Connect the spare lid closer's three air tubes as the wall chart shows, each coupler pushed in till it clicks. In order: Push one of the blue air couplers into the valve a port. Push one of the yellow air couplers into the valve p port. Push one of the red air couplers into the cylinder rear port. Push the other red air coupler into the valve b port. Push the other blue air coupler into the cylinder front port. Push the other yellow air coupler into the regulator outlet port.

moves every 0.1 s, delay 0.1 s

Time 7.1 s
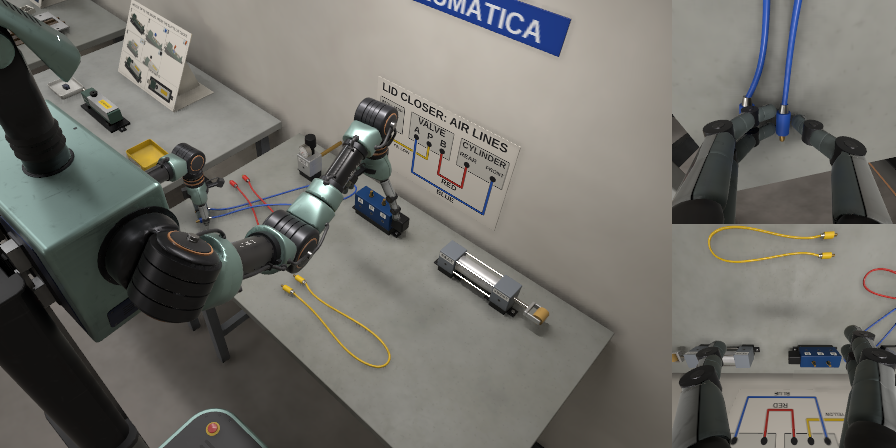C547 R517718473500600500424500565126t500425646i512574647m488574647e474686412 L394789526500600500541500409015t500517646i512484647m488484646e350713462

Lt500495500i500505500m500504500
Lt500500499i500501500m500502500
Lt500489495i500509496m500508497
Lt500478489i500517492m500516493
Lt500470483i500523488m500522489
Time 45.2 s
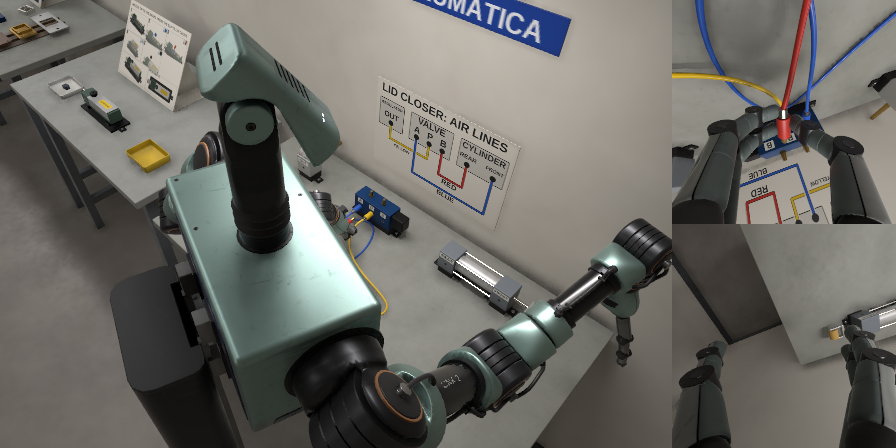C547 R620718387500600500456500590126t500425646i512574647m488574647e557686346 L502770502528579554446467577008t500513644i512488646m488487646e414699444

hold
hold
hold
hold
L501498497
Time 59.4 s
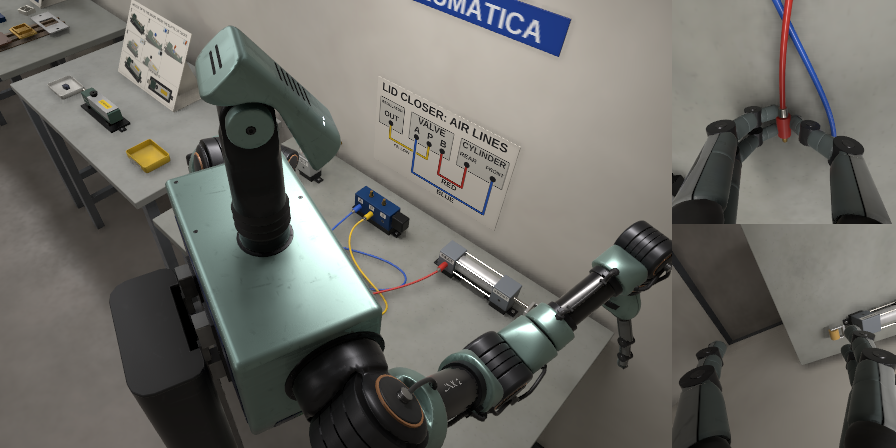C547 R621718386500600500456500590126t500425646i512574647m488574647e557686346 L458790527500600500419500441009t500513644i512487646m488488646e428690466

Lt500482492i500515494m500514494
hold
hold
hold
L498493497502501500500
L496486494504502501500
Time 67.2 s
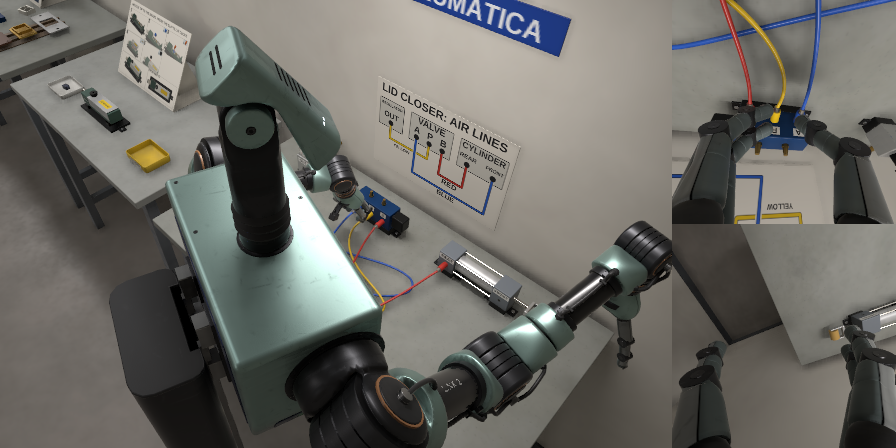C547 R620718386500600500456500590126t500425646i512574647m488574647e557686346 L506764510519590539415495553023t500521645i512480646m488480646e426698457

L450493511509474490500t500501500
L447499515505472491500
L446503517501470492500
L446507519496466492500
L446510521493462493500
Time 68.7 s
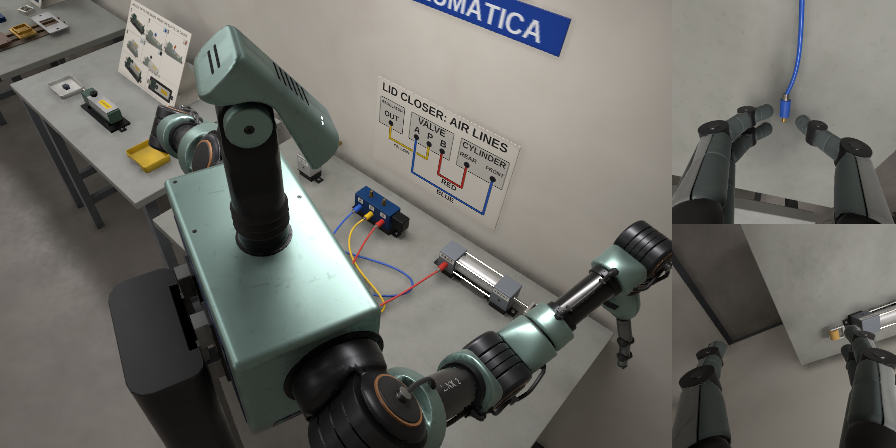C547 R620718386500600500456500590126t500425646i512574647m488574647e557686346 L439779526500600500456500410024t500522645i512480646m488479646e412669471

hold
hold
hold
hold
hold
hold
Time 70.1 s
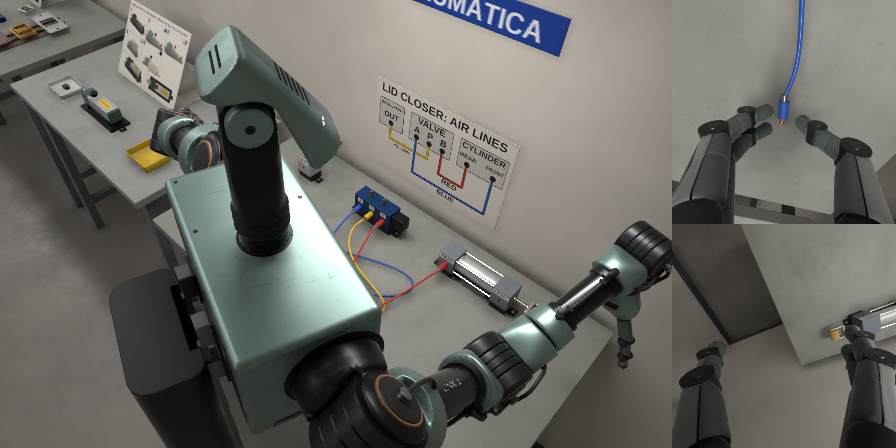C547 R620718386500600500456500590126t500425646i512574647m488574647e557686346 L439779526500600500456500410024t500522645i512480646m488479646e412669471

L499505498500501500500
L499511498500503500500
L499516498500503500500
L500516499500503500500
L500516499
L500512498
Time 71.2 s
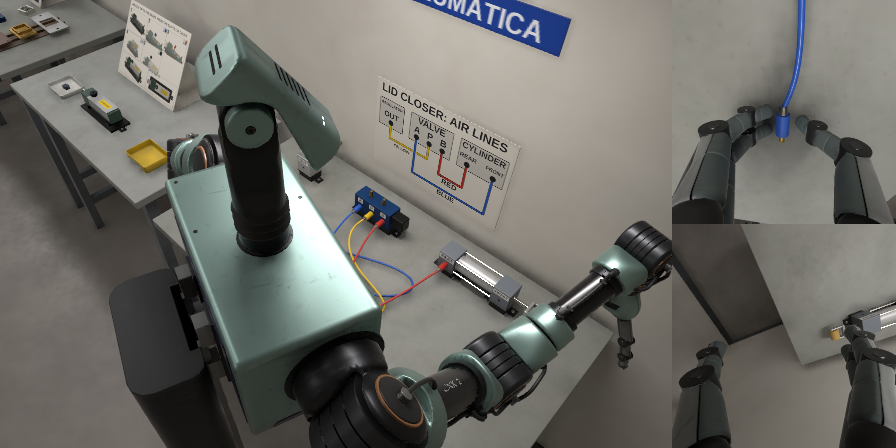C547 R621718386500600500456500590126t500425646i512574647m488574647e557686346 L439790526500600500452500412024t500522645i512480646m488480646e417683466

L500499499
Lt500497501i500503501m500503501
Lt500495500i500505500m500504500
Lm500505500
Lt500494500i500506500m500505500
Lt500495500i500505500m500505500
Lt500495500i500505500m500505500
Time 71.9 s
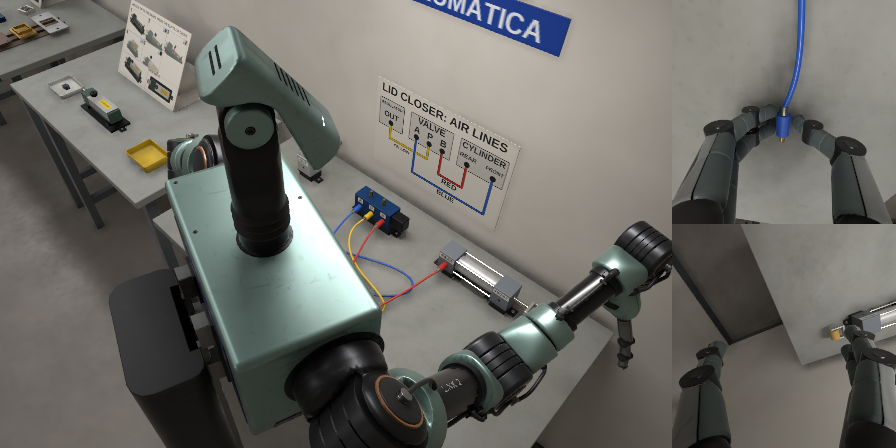C547 R621718386500600500456500590126t500425646i512574647m488574647e557686346 L439789526500600500452500412015t500517646i512485647m488484647e417683466

Lt500500499i500501500m500502500
Lt500488495i500509497m500508497
Lt500477488i500517492m500516492
Lt500469482i500523488m500523488
Lt500472484
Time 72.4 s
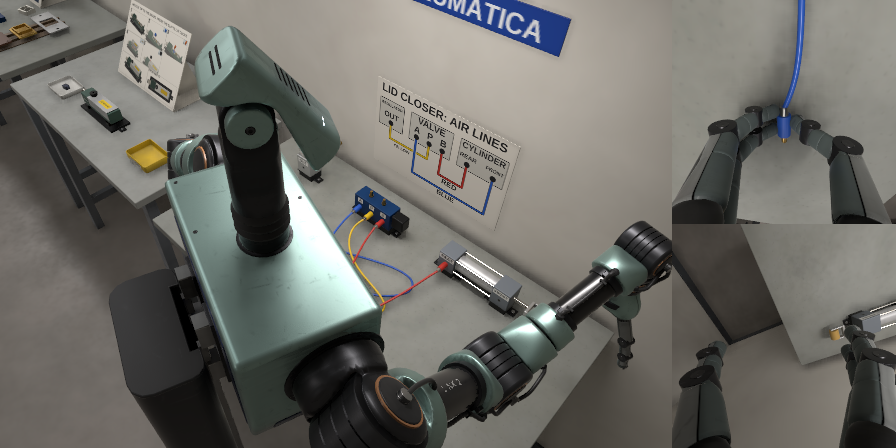C547 R621718386500600500456500590126t500425646i512574647m488574647e557686346 L439789526500600500452500412009t500514645i512488647m488487647e417683466

Lt500472484m500522489
hold
Lt500475486i500521490m500520490
Lt500480490i500516493m500516493
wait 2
L497495496502500501500
L496491492505501503500
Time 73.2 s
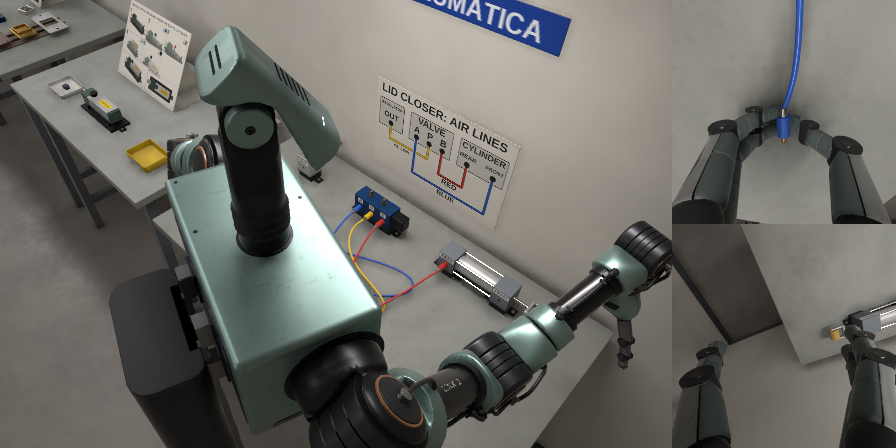C547 R621718386500600500456500590126t500425646i512574647m488574647e557686346 L439789526500600501452501412008t500513644i512488646m488487646e416682466

L494486487508503506500
L495483482511506507500
L499482479513511508500
L504482477514516509500
L508482475515520510500
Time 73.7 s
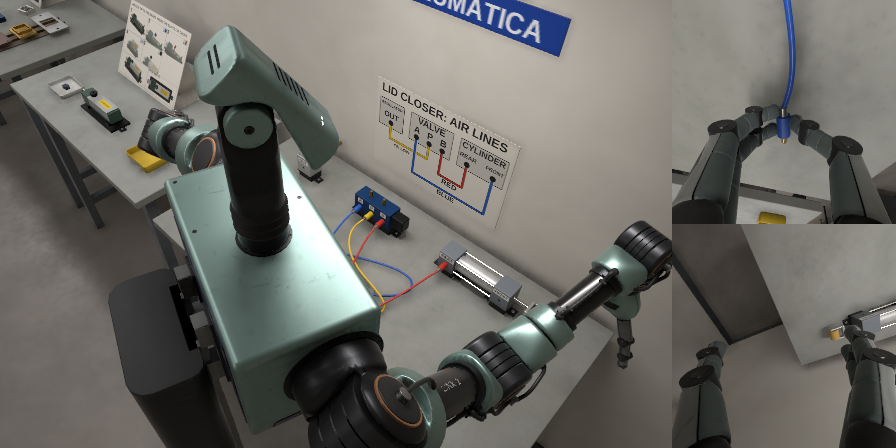C547 R620718386500600500456500590126t500425646i512574647m488574647e557686346 L437783519489598519441509419008t500513644i512488646m488487646e408668469

L510484474515522509500
L511485467516520507500
L512485459518517505500
L516485450516515502500t500478489i500518492m500517492
L520487445511513500500t500475487i500520491m500520491
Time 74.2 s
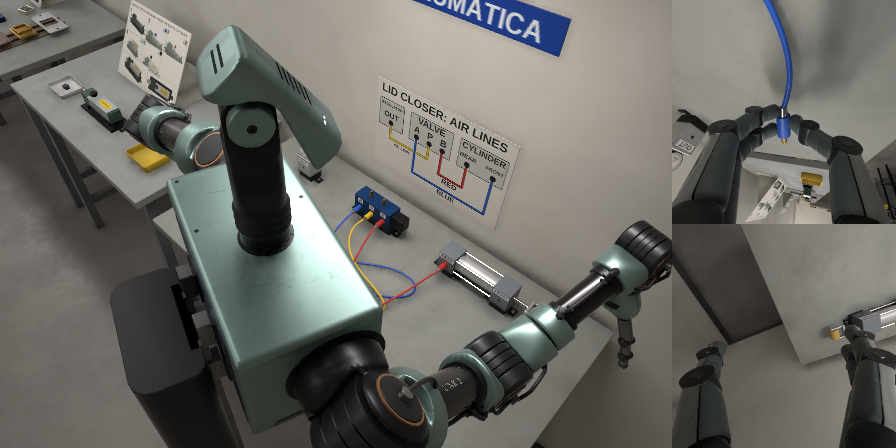C547 R621718386500600500456500590126t500425646i512574647m488574647e557686346 L445774500489585551415519450008t500513644i512488646m488487646e400663464

L525491444505514498500t500473484i500522489m500522489
L530494447501516497500
L535495449498520496500t500478489i500518492m500517492
L538496452498522495500t500479490i500517493m500517493
L541496455499523495500t500478489i500518492
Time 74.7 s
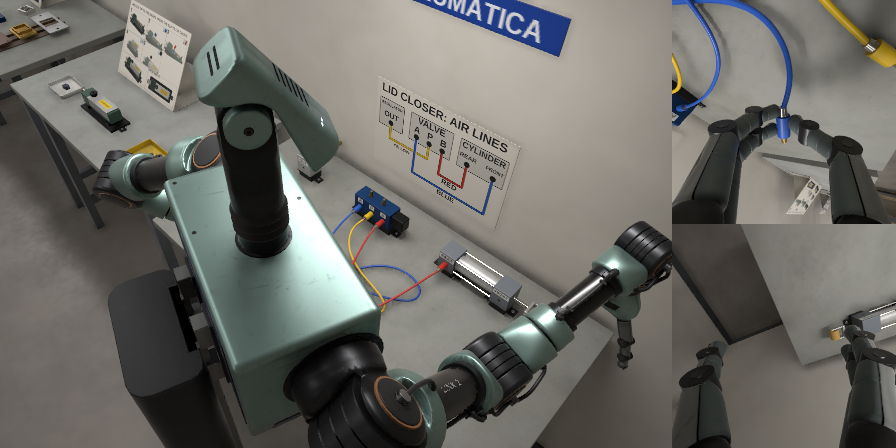C547 R620718386500600500456500590126t500425646i512574647m488574647e557686346 L459771476508584554406525475008t500513644i512488646m488487646e391675443

L544495460500520495500t500476487i500520491m500520491
L542494467501515496500t500474485i500522489m500521490
L537495474501510497500
L524498484501505498500t500473485m500522490
L511499493
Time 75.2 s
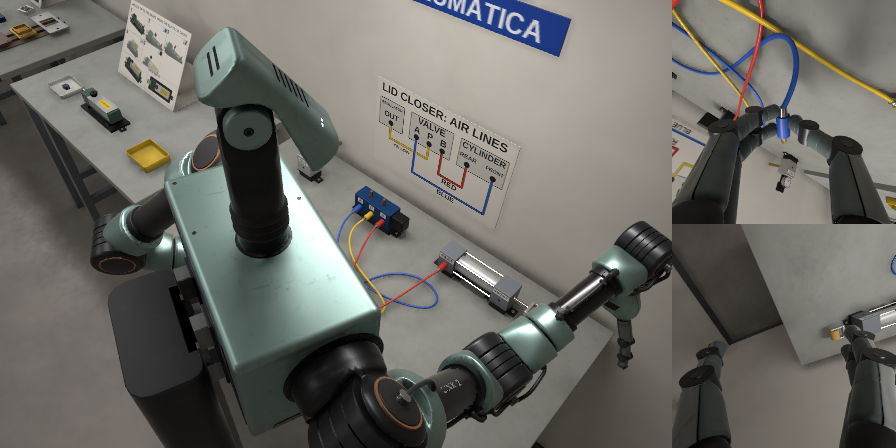C547 R620718386500600500456500590126t500425646i512574647m488574647e557686346 L481769460527582550405531501008t500512644i512488646m488487646e393690413

Lt500479489i500518492m500518492
Lt500481491i500516493m500516493
L498500500
hold
hold
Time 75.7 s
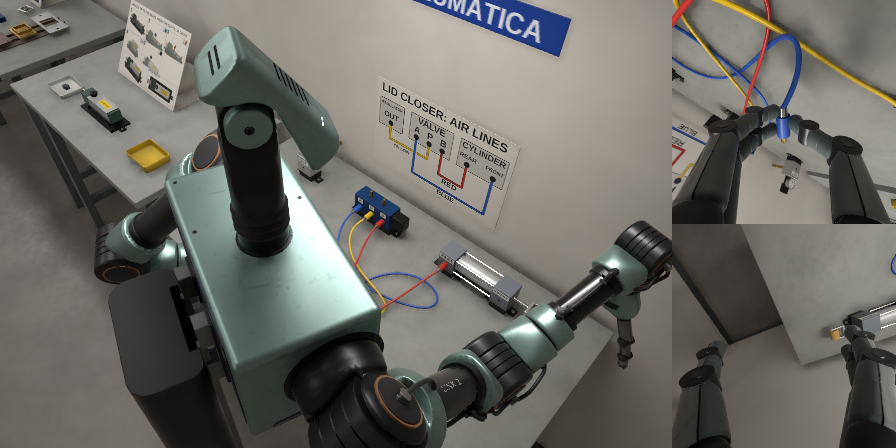C547 R620718386500600500456500590126t500425646i512574647m488574647e557686346 L482769459528582550405531501008t500513644i512488646m488487646e395692409

B500501494
B500504481
B501508464
B501512448
B501514438
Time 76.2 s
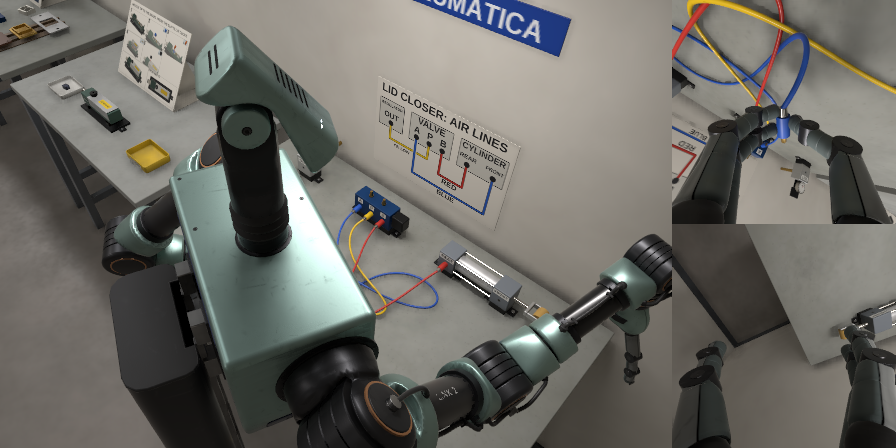C547 R622718377500600500462500592126t500425646i512574647m488574647e556686343 L489769460531582548405531508008t500513644i512488646m488487646e397692414

B501515429
Lt500478489i500518492m500518492 B502515430
Lt500475487i500520491m500520491 B502515432
Lt500473484i500522489m500522489 B502513443
Lm500523489 B501510454
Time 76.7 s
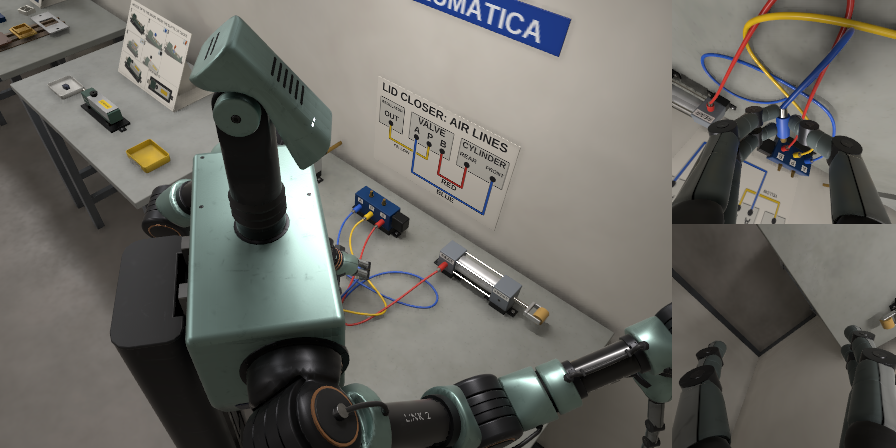C547 R622718346500600500485500599126t500425646i512574647m488574647e550686329 L512769458542582539410531530008t500512644i512488646m488487647e412692435

Li500523489 B500505472
hold
hold
hold
hold
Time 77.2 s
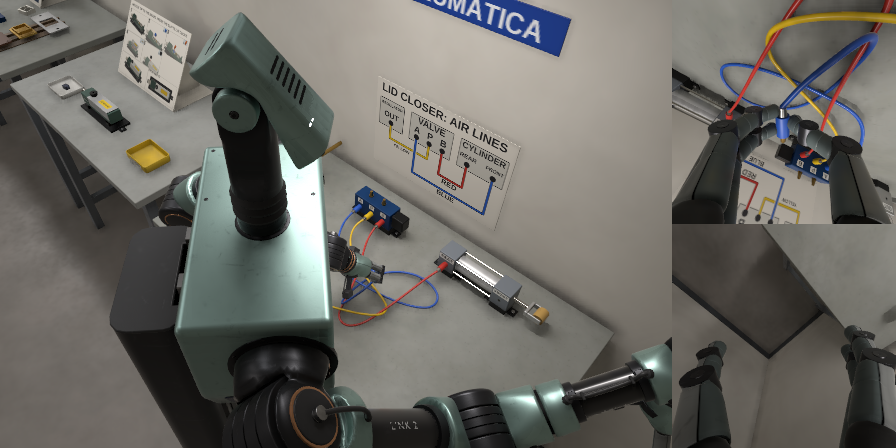C547 R620718337500600500492500600126t500425646i512574647m488574647e547686324 L518769457544582536412531536008t500512644i512488647m488486647e419692442

hold
L513500496500503501500
L528500491500506502500t500476487i500521490m500521490
L543499484499509501500t500475486i500522489m500522489
L553498479497512500500t500474485i500523488m500523488
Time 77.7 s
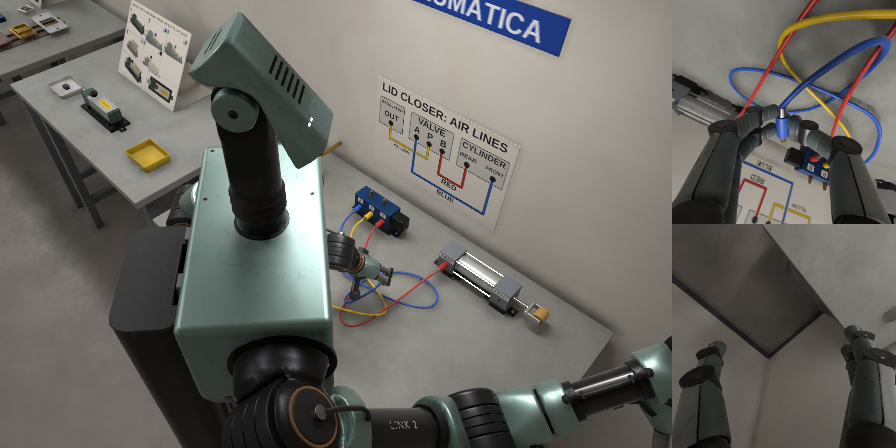C547 R620718338500600500492500600126t500425646i512574647m488574647e547686324 L526770455545583534414530541008t500512644i512487647m488486647e422696440

L556497477496514499500
L555497477496514498500
L555497477497513497500
L556496478498513498500
L557497480499513502500
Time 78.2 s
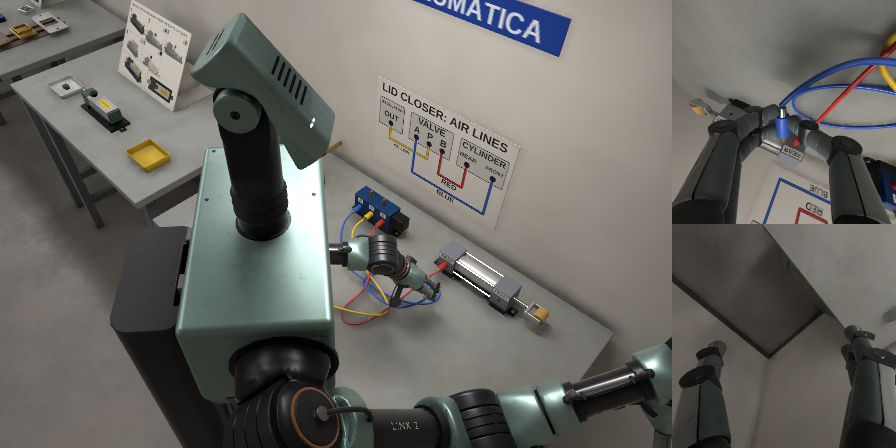C547 R620718337500600500492500600126t500425646i512574647m488574647e547686324 L555769443553583518426534558008t500512644i512488647m488486647e443711431

L557500482500512506500
L555505485500510513500
L550509488500509519500
L540510493499507522500
L532510497499505523500
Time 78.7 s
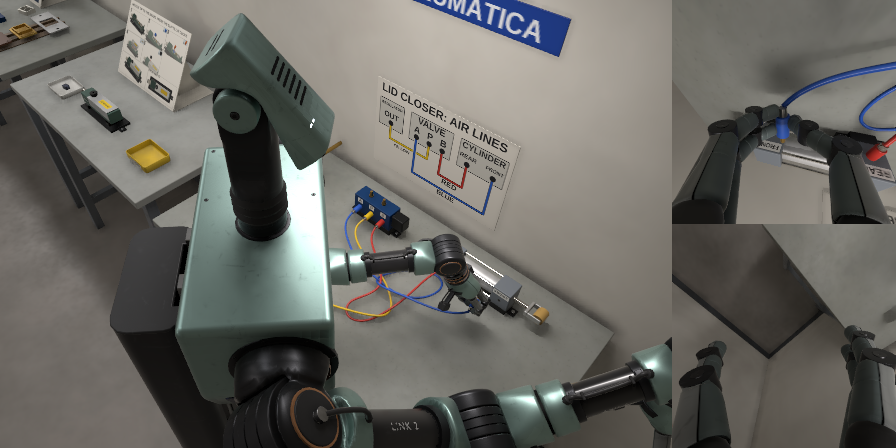C547 R621718337500600500492500600126t500425646i512574647m488574647e547686324 L583772436537593508433520572008t500512644i512488646m488486647e477719425

L525510500499504521500
L521510502499503518500
L515511504499501513500
L511510505499500508500
L505506504
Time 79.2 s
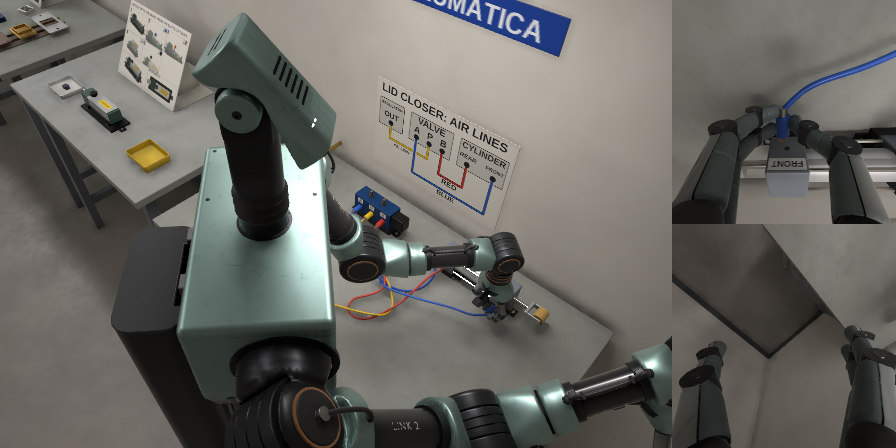C547 R621718337500600500492500600126t500425646i512574647m488574647e546686324 L593778437506600504435500576008t500512644i512488646m488486647e509712426

hold
L499500500500499499500
R498499499
hold
hold
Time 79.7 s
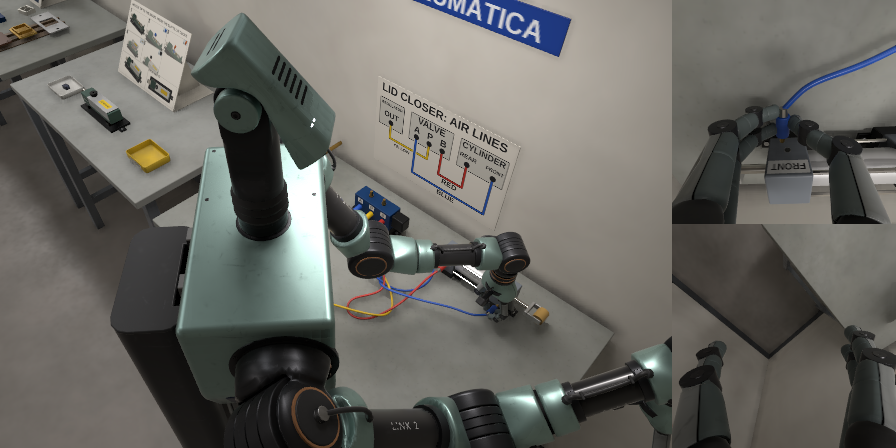C547 R620718337500600500492500600126t500425646i512574647m488574647e546686324 L594779438503600504435499576008t500512644i512488646m488486647e513709427

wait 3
L499499500
hold
hold
L500500503501496497500
L501500507503493495500
L502500508503493495500
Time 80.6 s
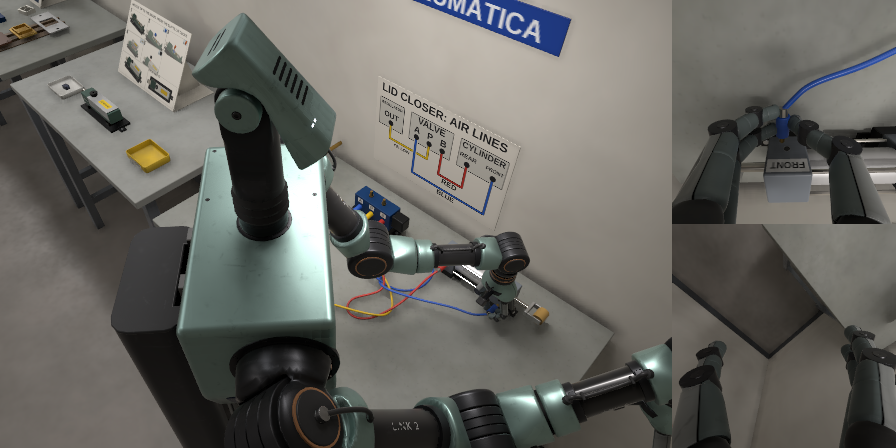C547 R620718337500600500492500600126t500425646i512574647m488574647e546686324 L594779439505600506432500573008t500512644i512488646m488486647e512710427

L502499506
L502499504
L503499504i500522490
L503499503
L503499504
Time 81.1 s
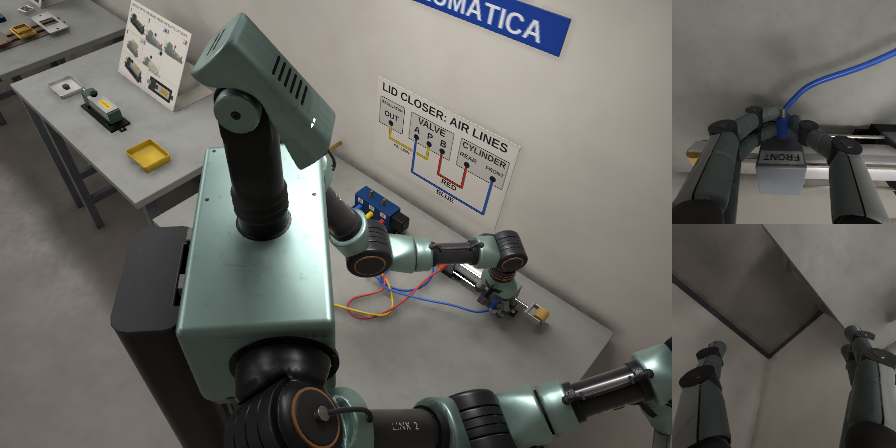C547 R620718337500600500492500600126t500425646i512574647m488574647e546686324 L596780441508599507430500571008t500512644i512488646m488486646e513710428

hold
hold
hold
L504499504
L505498505
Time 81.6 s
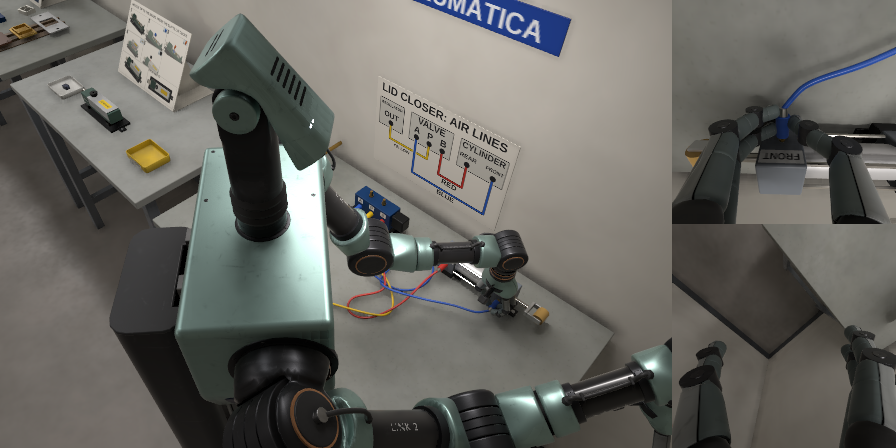C547 R620718337500600500492500600126t500425646i512574647m488574647e546686324 L596780442507599507430500571008t500512644i512488646m488486646e513709429

L506498507
L507498508
L508498509
L510498510
L510498511
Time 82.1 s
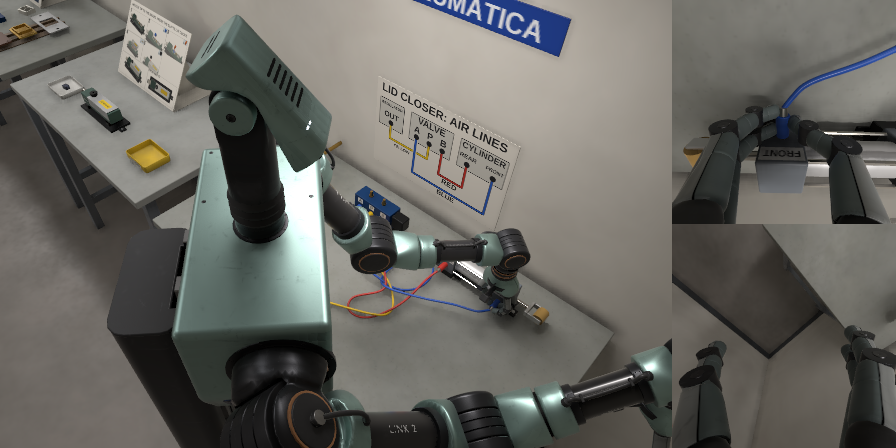C547 R620718337500600500492500600126t500425646i512574647m488574647e547686324 L597780442507600506430500571008t500512644i512488647m488486646e515708430

hold
L505498506
L502498503
L499499500
L497499498
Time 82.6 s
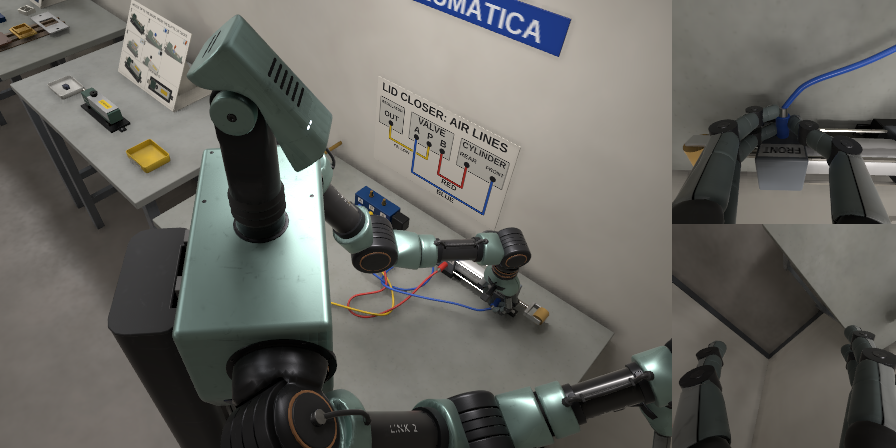C547 R620718337500600500492500600126t500425646i512574647m488574647e547686324 L597779443507600507430500571008t500512644i512488646m488486646e516708430

hold
hold
hold
hold
L499499500i500522489m500523489
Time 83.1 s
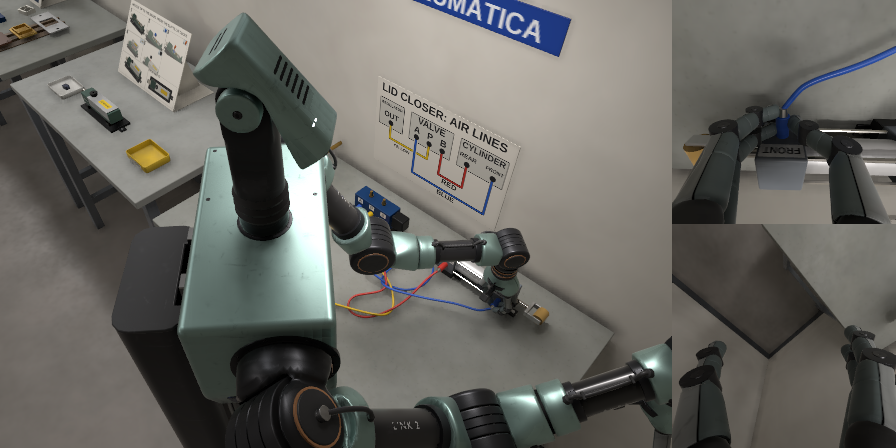C547 R621718337500600500492500600126t500425646i512574647m488574647e547686324 L597779443508599507430500571008t500512644i512488646m488486646e514709429

L500499501t500482491i500515493m500517493
L501498502t500497498i500502498m500504498
Lt500508501i500493500m500495500
L502499502t500510502i500491500m500494500
L501498501500499499500t500510502i500490501m500494500
L495493497500498497500t500506501i500495500m500494500
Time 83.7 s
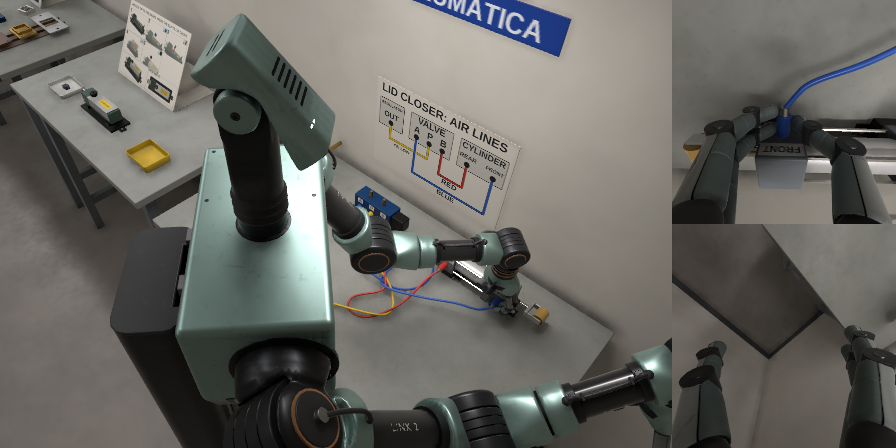C547 R620718337500600500492500600126t500425646i512574647m488574647e546686324 L598779443508599507430500571017t500517645i512484646m488483646e515708430

L490486492500497494500t500501500
L484481490500494489500i500501500
L481478490499490484500m500501500
L477478491496485479500
L475480491493480477500
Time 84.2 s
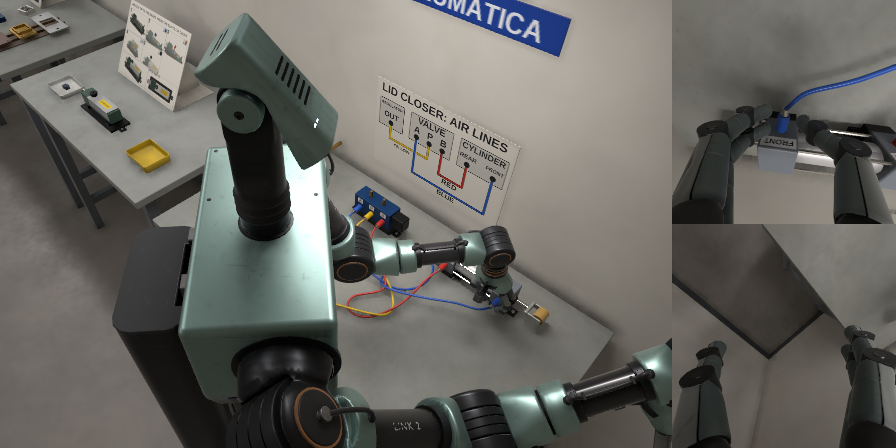C547 R620718337499600500492500600126t500425646i512574647m488574647e546686324 L592771439525597508423514563026t500522646i512479647m488478646e495716427

L468481492489473476500
L463482491484468477500
L456486492479463482500
L452491493475460488500
L450496494473458495500
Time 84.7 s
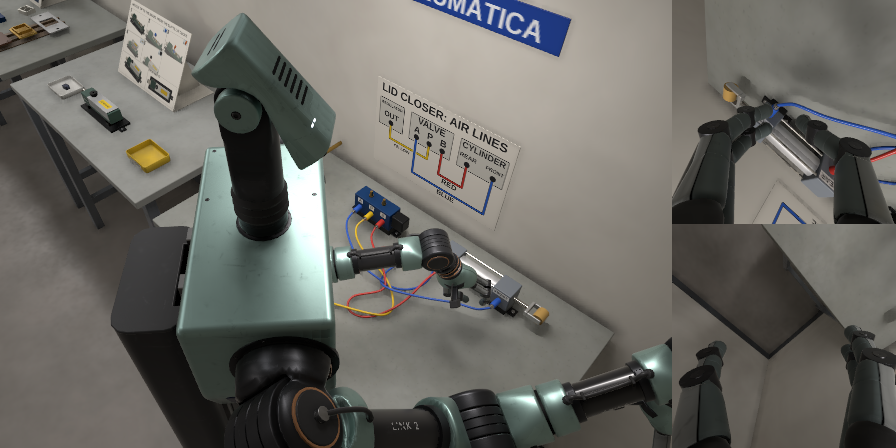C547 R620718337499600500492500600126t500425646i512574647m488574647e547686324 L577763435553584508416551517025t500522645i512480647m488479646e467719425

L451500494473458500500
L452502495473457504500
L455502495475457507500
L456502495476456508500
L458502494477457507500
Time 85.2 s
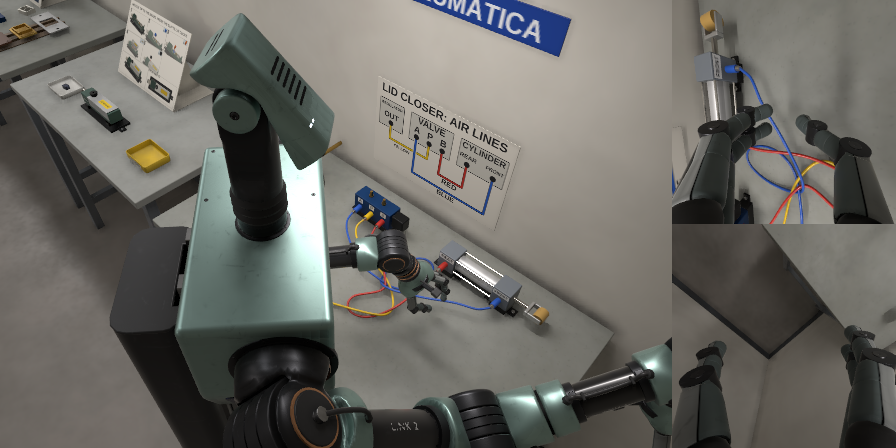C547 R620718337499600500492500600126t500425646i512574647m488574647e547686324 L553763432547588507436540435025t500522645i512480647m488479646e446713424

L465501495481462505500
L474500496486469504500
L485500497492482503500
L495499499497493501500
L499499500
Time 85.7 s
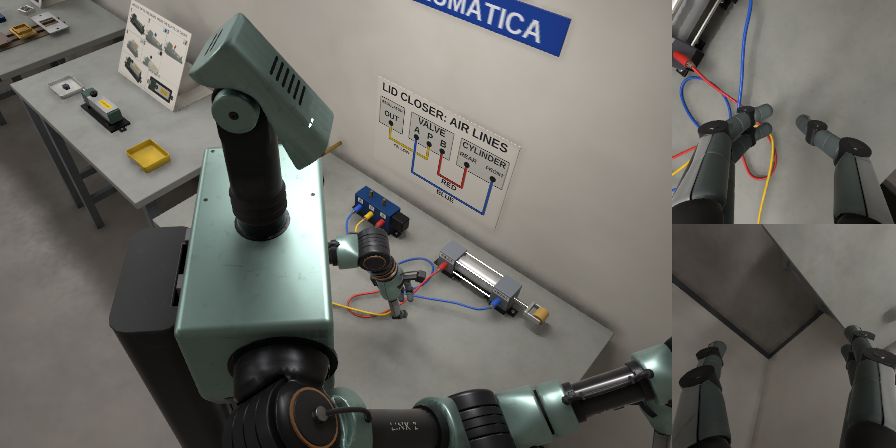C547 R620718337500600500492500600126t500425646i512574647m488574647e547686324 L537764430536593505485511402025t500522645i512480647m488479646e437709424

hold
hold
hold
hold
hold
L499500500
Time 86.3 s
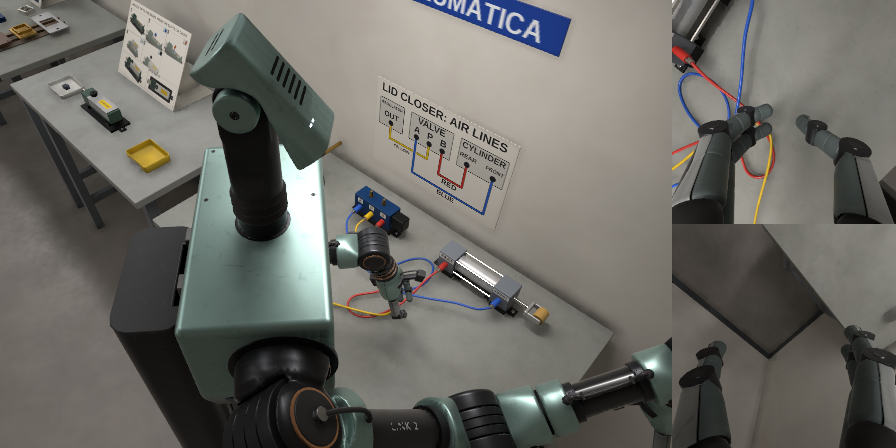C547 R620718337500600500492500600126t500425646i512574647m488574647e547686324 L537764430536593505486510402025t500522645i512480647m488479646e437709424

hold
L499500500
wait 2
B500501501
B496507509
B489519525
B480533543
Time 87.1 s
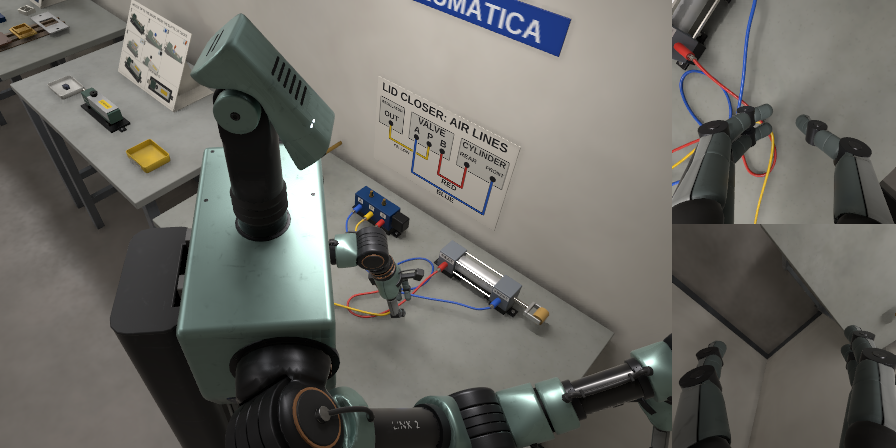C547 R620719340499600500490499600126t500425646i512574647m488574647e546686325 L535764432535593506487511401025t500522645i512480647m488479646e436709425

B473545558
B468551566
B468550566
B470547563
B476539552
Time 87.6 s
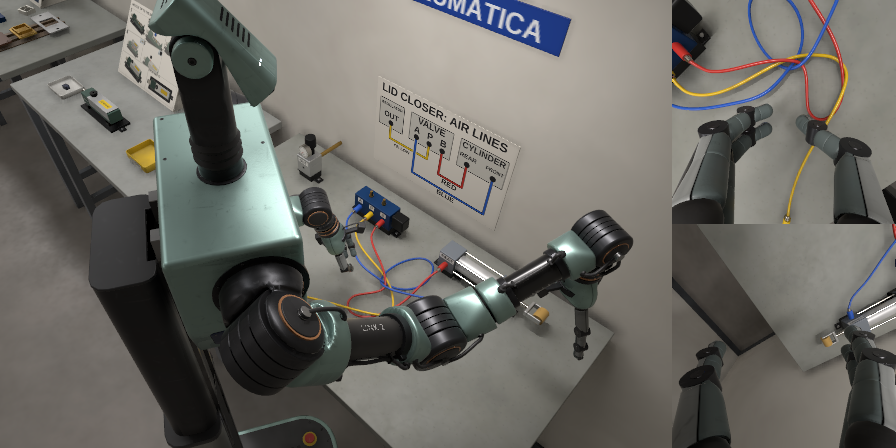C547 R599718403500600499468501595126t500425646i512574647m488574647e532686370 L496764472534593513510510401025t500522645i512480647m488479646e401709440

B484526535
B492512517
hold
hold
hold
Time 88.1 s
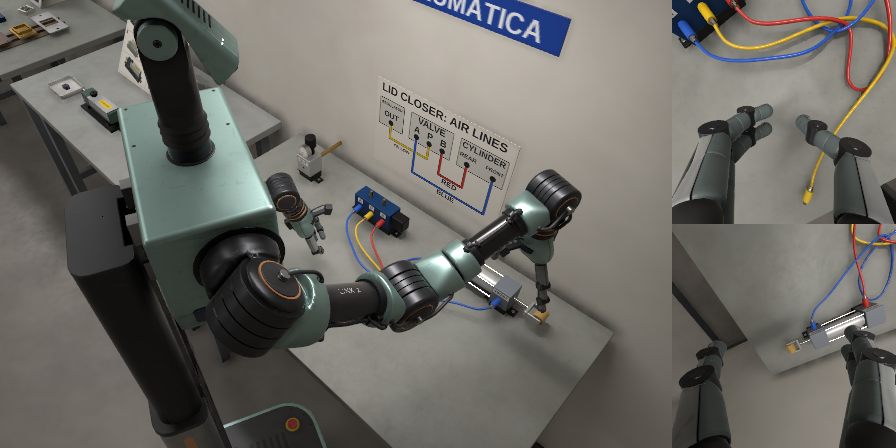C547 R593718416500600500462500592126t500425646i512574647m488574647e527686380 L485764479533593515517510402025t500522645i512480647m488479646e392709441

hold
hold
hold
hold
hold
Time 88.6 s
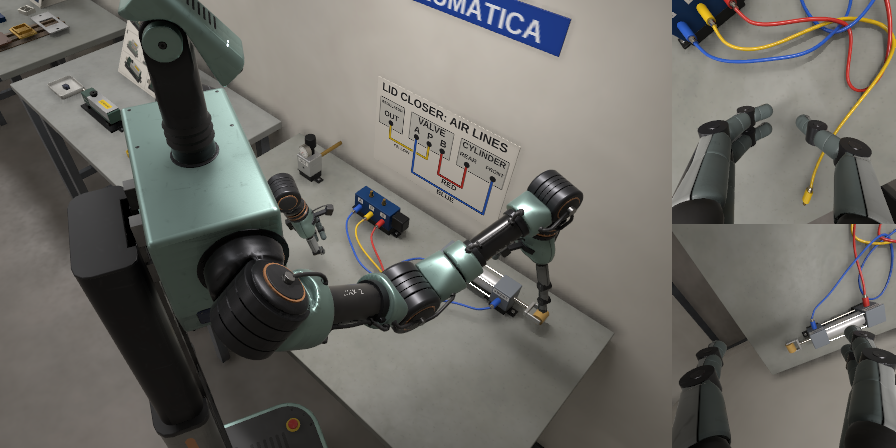C547 R592718416500600500462500592126t500425646i512574647m488574647e527686380 L485764479533593515516510402025t500522645i512480647m488479646e391709442

hold
hold
L488501494502502497500
L474504488505505494500
L459507481508508491500
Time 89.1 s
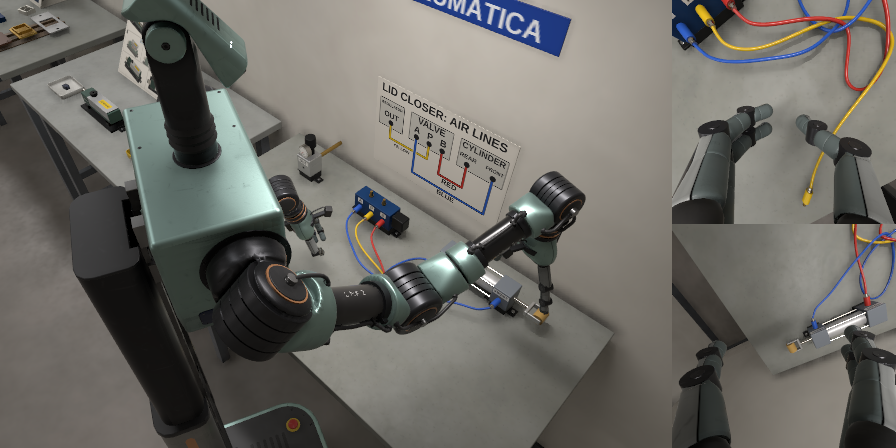C547 R594719416499600500462500592126t500425646i512574647m488574647e527686380 L483764477535592516515512402025t500522645i512480647m488479646e390708441

L453509476509509491500
L451514474506510500500
L452520474500511512500
L453519476494510522500
L452517478489508528500
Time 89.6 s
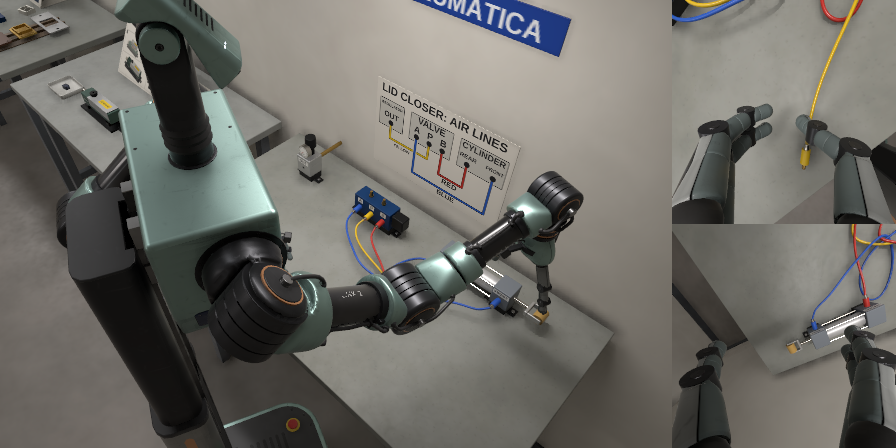C547 R593718415500600500462500592126t500425646i512574647m488574647e527686380 L459772465535592517497519402025t500522645i512480647m488479646e371689428

L465515484489505528500
L481516492490503523500
L493510497494501514500
hold
hold
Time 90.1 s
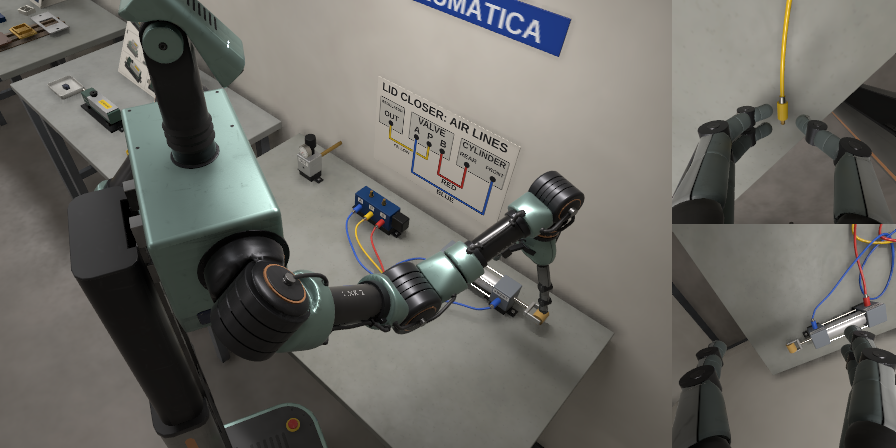C547 R593718416500600500462500592126t500425646i512574647m488574647e527686380 L446779459500600500487500401025t500522645i512480647m488479646e376695430

hold
hold
hold
hold
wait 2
L500506500500498500500
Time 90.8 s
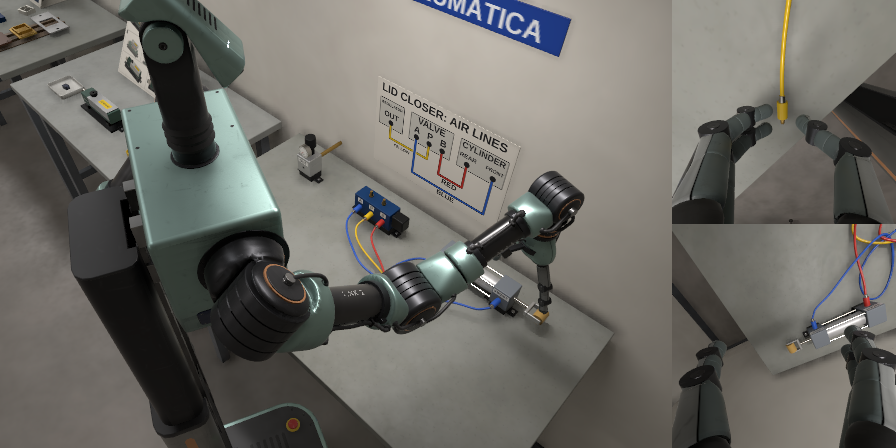C547 R593718416500600500462500592126t500425646i512574647m488574647e527686380 L447779459500600500487500401025t500522645i512480647m488479646e376696431

L500512500500497500500
L500516500500496500500
L500517500500496500500
L500516500
L499513500
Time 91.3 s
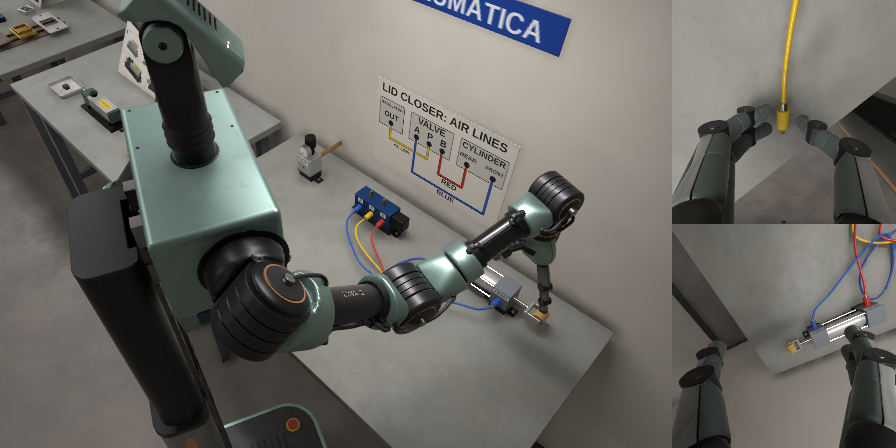C547 R593718416500600500462500592126t500425646i512574647m488574647e527686380 L447786459500600500492500400025t500522645i512480647m488479646e378698431

L499509500
L499506500
hold
L499501499
hold
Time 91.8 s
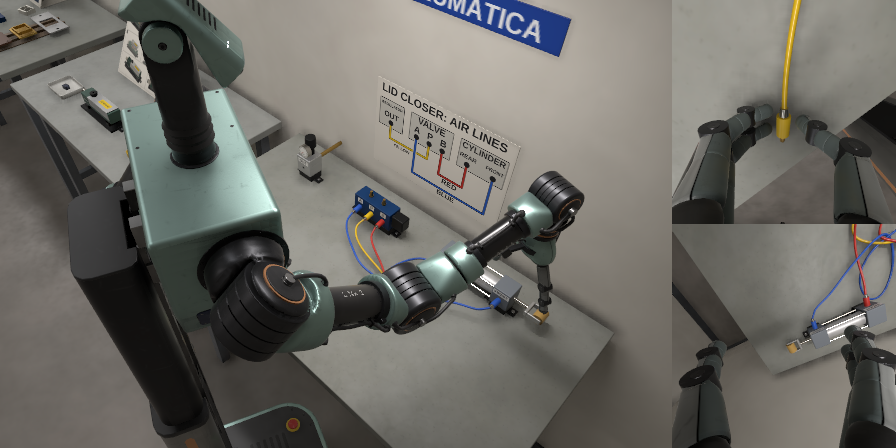C547 R593718416500600500462500592126t500425646i512574647m488574647e527686380 L447789460500600500492500400025t500522645i512480646m488479646e379699432

hold
Lt500495500i500505500m500504500
hold
Lm500504500
Lt500495500i500505500m500504500
Lt500495500i500505500m500504500
Lm500504500
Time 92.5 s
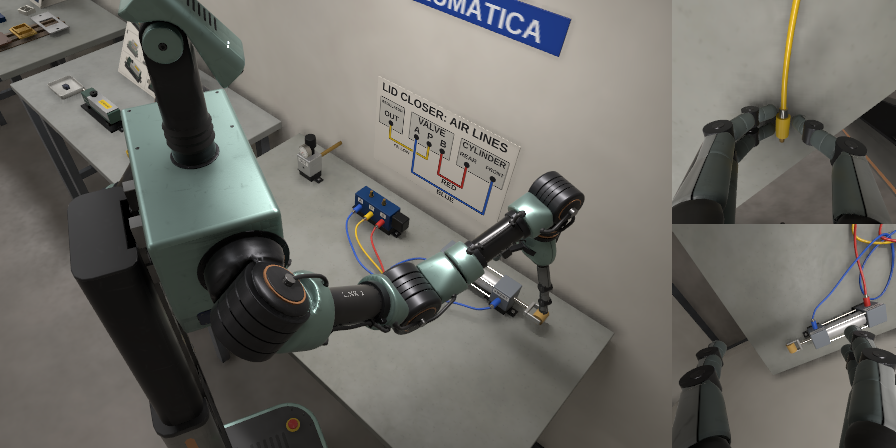C547 R593718416500600500462500592126t500425646i512574647m488574647e527686380 L447789459500600500492500400016t500517645i512484646m488483646e379699432

Lt500501500i500505500m500504500
Lt500494498i500504499m500504499
Lt500483492i500512495m500512495
Lt500472485i500519490m500519491
Lt500471483i500521489m500521489
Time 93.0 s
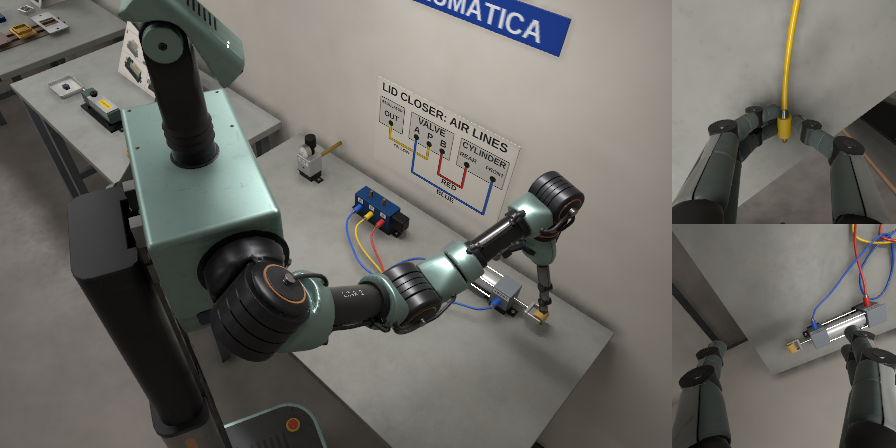C547 R593718416500600500462500592126t500425646i512574647m488574647e527686380 L447789460500600500492500400009t500514645i512488646m488487646e379699432

Lt500472484i500522489m500522489
hold
hold
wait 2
L497495500500500502500
L495489501500501504500
